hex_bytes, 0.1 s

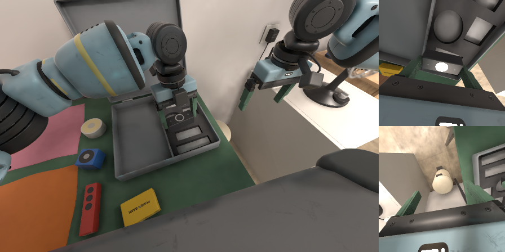R 211 275 283, 0 100 0, -96 0 -26, 110. L -31 326 262, 9 98 -18, 88 1 47, 89. Base. Camera 419, 0 81 58, 100 0 0

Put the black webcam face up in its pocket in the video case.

8008008008008008000007E784E88080B7FB8603ED800800800
